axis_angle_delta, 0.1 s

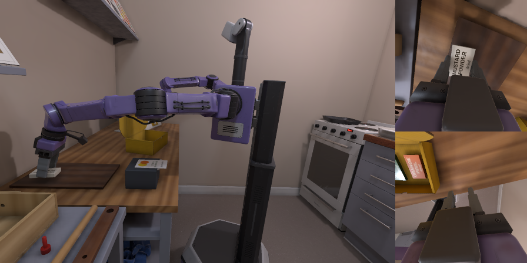R 530 -206 171, 0 0 -100, 30 -95 0, 34. L 632 527 52, 22 13 -97, 50 -87 0, 49. Base. Camera -33 971 377, 26 -94 -23, -96 -28 7

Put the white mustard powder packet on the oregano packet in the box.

right position: -0.1 0.0 0.0; rotation: 0.48 -0.88 0.03 0.1
left position: -2.1 -3.8 4.0; rotation: 0.00 0.00 -1.00 3.5; gripper: 4.4
